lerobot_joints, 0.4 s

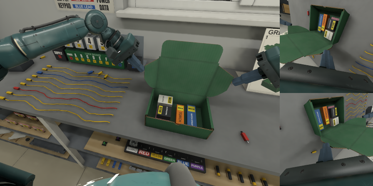R joints 108 58 -105 91 -51 60 -153, 528 -209 182, 19 62 -76, -1 77 63, 0. L joints 90 50 -81 95 112 -64 46, 524 127 183, 18 -63 -75, -1 77 -64, 0. Torso joints 254. Base. Head 15 43. Camera 109 21 448, 71 19 -68, 26 -97 0
{"right_j1.pos": 107.7, "right_j2.pos": 58.0, "right_j3.pos": -105.4, "right_j4.pos": 91.5, "right_j5.pos": -51.2, "right_j6.pos": 59.9, "right_j7.pos": -152.9, "right_grip.pos": 0, "left_j1.pos": 89.9, "left_j2.pos": 50.1, "left_j3.pos": -80.7, "left_j4.pos": 95.1, "left_j5.pos": 111.7, "left_j6.pos": -63.6, "left_j7.pos": 46.3, "left_grip.pos": 0, "t1.pos": 254.5, "forward.pos": 0.0, "left.pos": 0.0, "turn_left.pos": 0.0, "pan.pos": 14.8, "tilt.pos": 42.7}

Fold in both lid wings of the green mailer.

{"right_j1.pos": 108.5, "right_j2.pos": 55.8, "right_j3.pos": -105.4, "right_j4.pos": 99.1, "right_j5.pos": -54.8, "right_j6.pos": 54.7, "right_j7.pos": -143.8, "right_grip.pos": 0, "left_j1.pos": 90.6, "left_j2.pos": 46.2, "left_j3.pos": -81.5, "left_j4.pos": 100.3, "left_j5.pos": 107.4, "left_j6.pos": -60.3, "left_j7.pos": 55.7, "left_grip.pos": 0, "t1.pos": 254.3, "forward.pos": 0.0, "left.pos": 0.1, "turn_left.pos": 0.0, "pan.pos": 14.8, "tilt.pos": 42.7}
